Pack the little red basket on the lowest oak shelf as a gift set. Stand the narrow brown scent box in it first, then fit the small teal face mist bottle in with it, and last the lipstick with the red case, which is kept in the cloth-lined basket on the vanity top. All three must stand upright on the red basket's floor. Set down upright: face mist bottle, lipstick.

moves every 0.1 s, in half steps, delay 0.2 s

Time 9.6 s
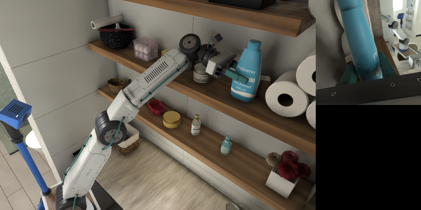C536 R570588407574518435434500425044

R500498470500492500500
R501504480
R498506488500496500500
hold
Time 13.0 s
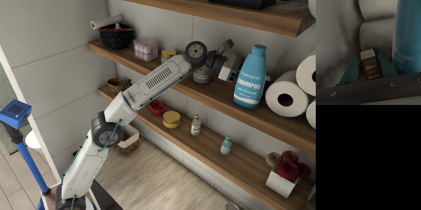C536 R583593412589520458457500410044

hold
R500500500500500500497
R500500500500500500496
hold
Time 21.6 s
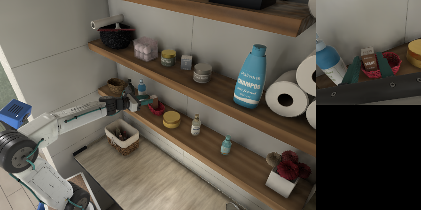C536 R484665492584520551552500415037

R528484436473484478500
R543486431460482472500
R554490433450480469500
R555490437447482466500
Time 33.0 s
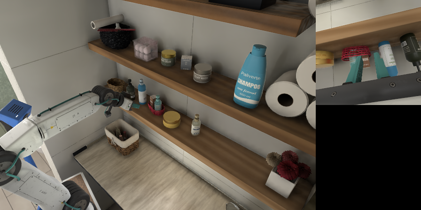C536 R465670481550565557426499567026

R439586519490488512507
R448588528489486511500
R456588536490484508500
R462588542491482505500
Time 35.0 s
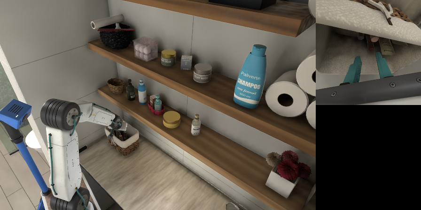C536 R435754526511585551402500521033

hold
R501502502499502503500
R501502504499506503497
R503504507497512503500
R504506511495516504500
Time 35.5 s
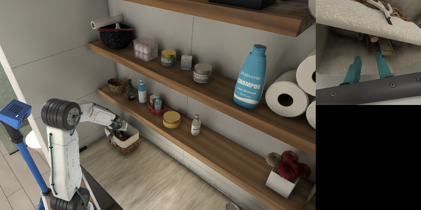C536 R435754526511586551402499522033

R506508515496518506500
R504508516496520506500
R503508514493520505497
R502508512495518504500
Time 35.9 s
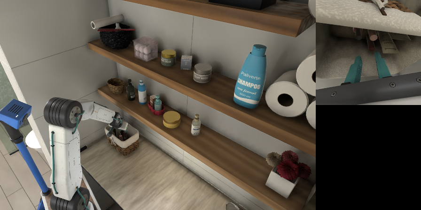C536 R436755529513588546406496534030

R502508512497518503500
R502508510496518501500
R499508509496516501500
R499508509496516501500
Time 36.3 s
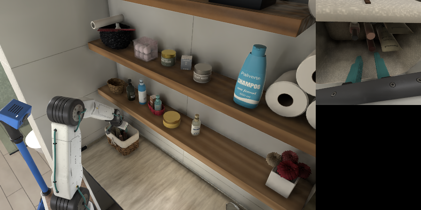C536 R436757532517590541412495547027

R499510509496516501500
R500510511496516500500
R499512509496516500500
R497516510497518499500
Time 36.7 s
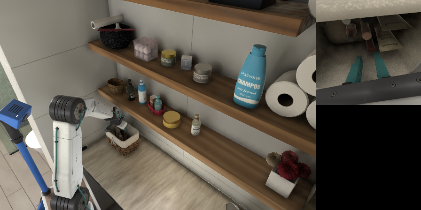C536 R436759534521591536419496558027

R497518510497516499500
R495522508497514497500
R498524505499510496500
R500522504499506498500
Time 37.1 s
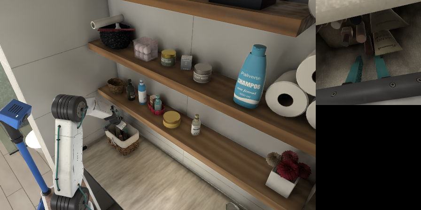C536 R436763536526592530426499568027

R501520504
R501516504
R503510501
hold
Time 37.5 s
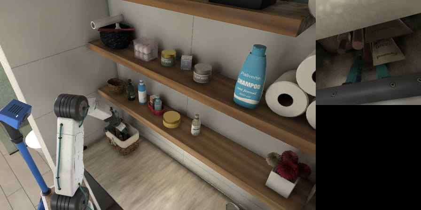C536 R436768537529591528429500571027

R500500500
R500500500500500500497
R500500500500500500496
hold
R500500500500500500497
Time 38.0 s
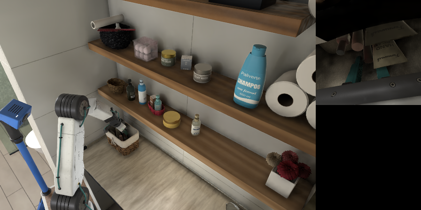C536 R436769537529591528429500571027

hold
R500500500500500500497
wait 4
R497488499
R497478497
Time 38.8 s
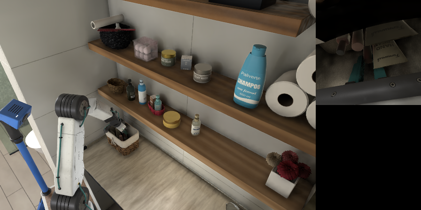C536 R436769537529591528429500571019

R498474494502500499500
R501474491506502498500
R502470489509502495500
R504464483510500492500
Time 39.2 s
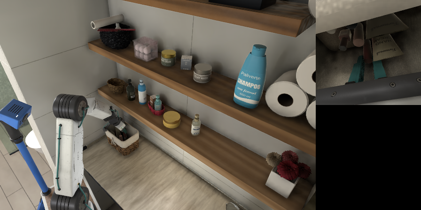C536 R436764536529591529429500571019

R507454472512500491500
R509444462512500491500
R510432452509498490500
R509424443505500492500
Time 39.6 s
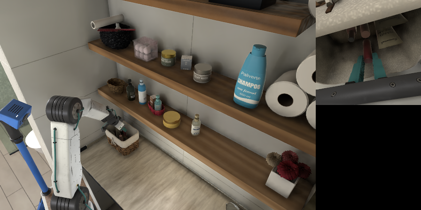C536 R437756531534586537430498571019

R509420437502502495500
R510420434
R509418433499502498500
R510418434498502501500
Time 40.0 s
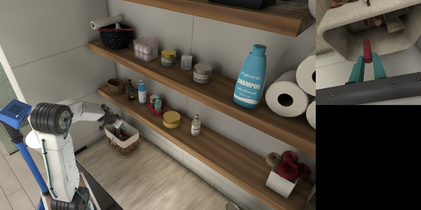C536 R439739519539583540430499571019

R511422438496502501500
R513426444496502501500
R516424447496500501500
R522418445495500504500
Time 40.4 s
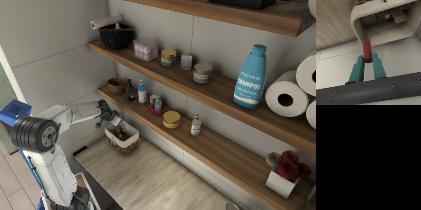C536 R441721504539584538431499572019

R525414446495500504500
R528412449495500504500
R531412450495498504500
R533412451
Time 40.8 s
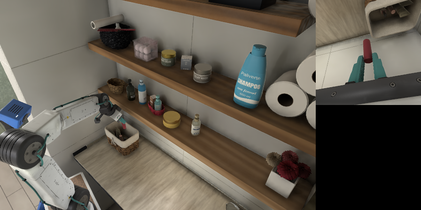C536 R445703492536586536430500572019

R538412454496498501500
R542414457
R548418463498500501500
R554420467498500501500
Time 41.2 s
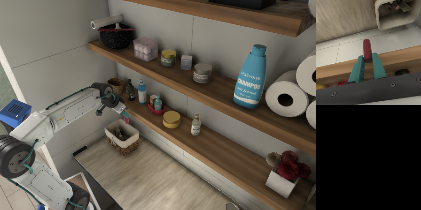C536 R453683482534588534429500570019

R559430476499498498500
R565440484502498495500
R579448494506498493500
R591456503508498493500
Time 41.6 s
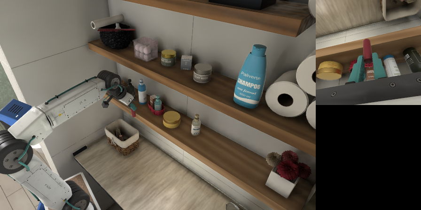C536 R465667475534588535428500569019

R589472510509498490500
R577484512509498490500
R555496511507500491500
R536504510506500493500
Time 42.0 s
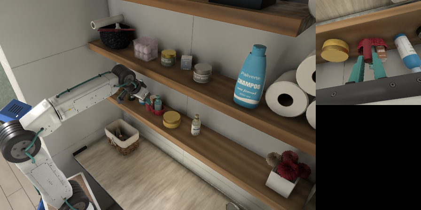C536 R484658476538583540427500568019

R517504504
hold
R500498500
hold
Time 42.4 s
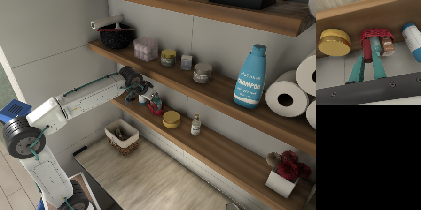C536 R491659477540581543426500568019

hold
R505506507
R511514513499498498500
R511526513498496501500
R505534507497498503500
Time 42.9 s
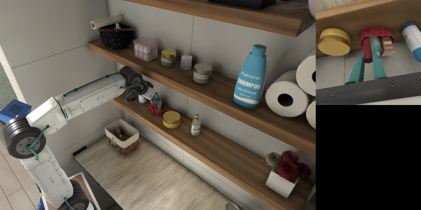C536 R491659478540581543426500568019

R504532505495500504500
R503526503495500504500
R503522501495500504500
R501516502495500504507
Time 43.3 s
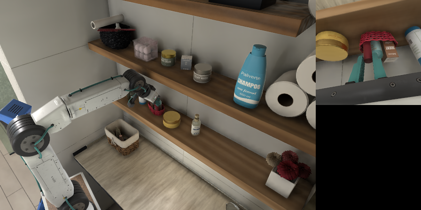C536 R493665480538582542425501567019

R501508502
R500502500
hold
hold
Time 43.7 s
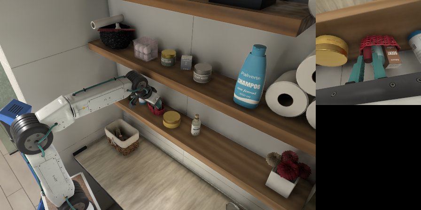C536 R494669480536584539425501567019

hold
hold
hold
hold
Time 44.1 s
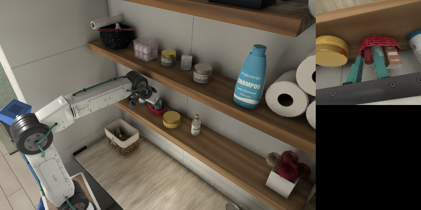C536 R494669480536584540425501567026

hold
hold
R493496494
R486492486
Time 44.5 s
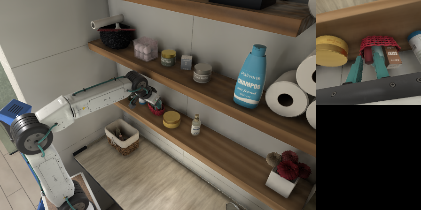C536 R493669480536584540425501567026

R478486474
R470484466502500499500
R457480454503502497500
R449482444504502494525
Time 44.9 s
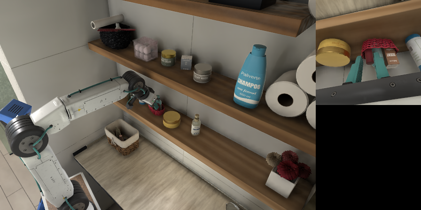C536 R490667476536584540425501566026

R449484444506502493500
R455488453506500493534
R465492464507500495500
R478496476503500497500
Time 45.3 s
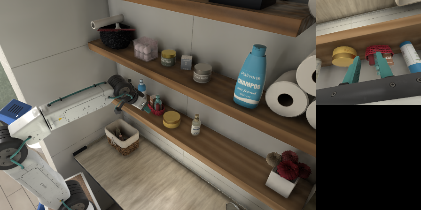C536 R479663465541581543426501568051

R490500491
R497500499500500500500
hold
hold
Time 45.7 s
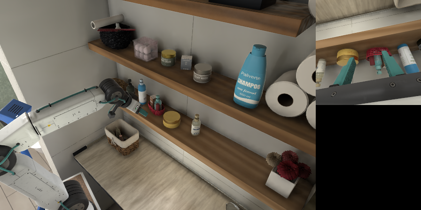C536 R475663461542579545426502567060

hold
hold
hold
hold
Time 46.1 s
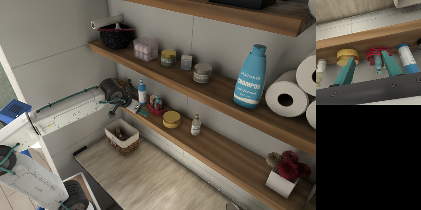C536 R475663461542579545426501567060

hold
hold
hold
hold
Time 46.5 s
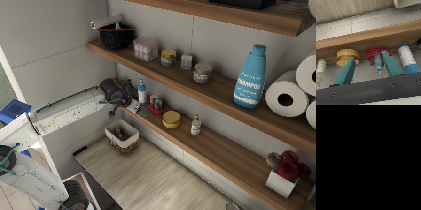C536 R475663461542579545426501567060

done
